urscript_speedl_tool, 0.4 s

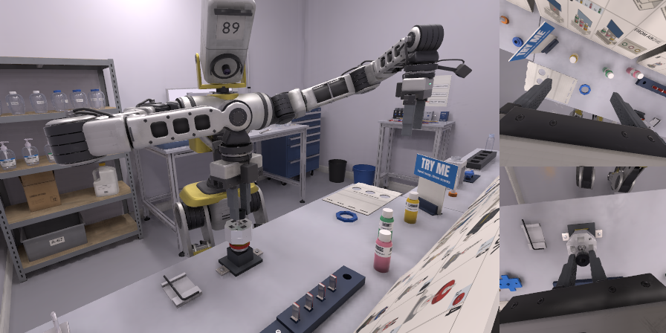R -32 260 536, 1 100 -1, 68 0 73, 23. L 415 114 686, 0 100 0, -66 0 -75, 110. Base. Camera 394, -1 28 96, 100 4 0

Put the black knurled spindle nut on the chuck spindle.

speedl(in_tool([0.017, -0.001, 0.009, 0.00, 0.00, 0.00]), a=5) # right
rq_move(253) # right
speedl(in_tool([0.000, 0.000, 0.000, 0.00, 0.00, 0.00]), a=5) # left
rq_move(0) # left
set_base([0.000, 0.000, 0.000])
